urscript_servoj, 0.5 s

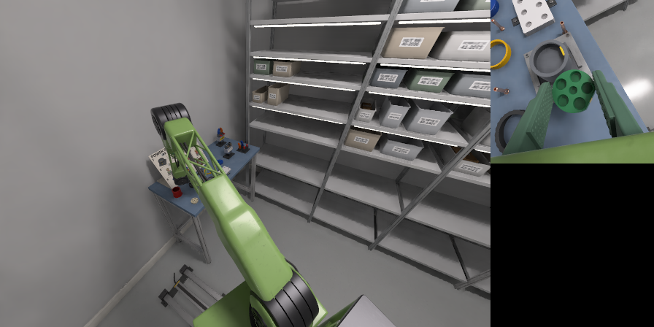R joints -5 62 100 -80 44 -26, 912 -91 77, 16 -68 -72, -97 -24 0, 51. Torso joints 865. Base. Camera 12 148 939, 66 -43 -61, -54 -84 0
servoj([-0.0885, 1.0748, 1.7508, -1.3918, 0.7755, -0.4569])
rq_move(130)
set_torso([0.865])
set_base([0.000, 0.000, 0.0000])

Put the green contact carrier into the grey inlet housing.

servoj([-0.0327, 1.0411, 1.8427, -1.8572, 0.6641, -0.3665])
rq_move(154)
set_base([0.000, 0.000, 0.0003])
